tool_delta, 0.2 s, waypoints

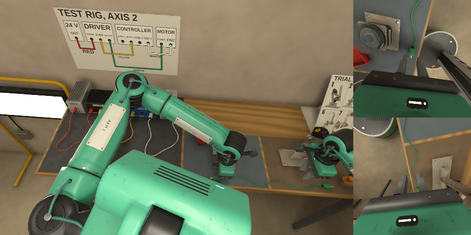R 507 728 330, 0 100 -1, 6 1 100, 26. L 202 790 353, -2 100 1, -6 0 -100, 26. Base. Camera 863, 3 79 62, 100 -4 0

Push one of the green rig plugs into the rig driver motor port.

R501500500 L500502502500500500500 B500499500
